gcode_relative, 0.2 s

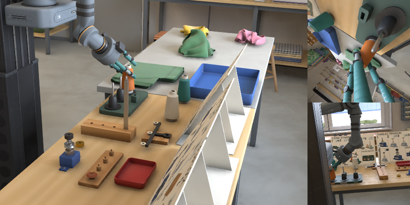R 461 5 112, 33 70 -64, -26 -58 -77, 53. Base. Camera 1075 -1656 682, -27 89 -37, 95 30 3

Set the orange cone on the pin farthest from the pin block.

G91 G1 X0.0 Y0.0 Z0.0 A0.0 B0.0 C0.0 S74.1
